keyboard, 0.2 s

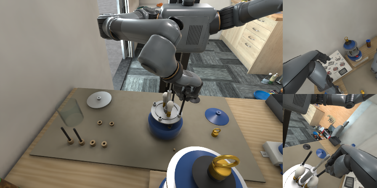R 147 337 366, 10 99 5, 96 -10 26, 0, tips 17 39 123, 24 48 124, 6 56 125, -13 41 60. L 323 62 316, 0 100 1, 8 -1 100, 96, tips 17 13 122, 29 -106 123, 6 -107 125, -18 -107 121. Base. Camera 562, -1 66 75, 100 2 0

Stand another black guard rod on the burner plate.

R> f8
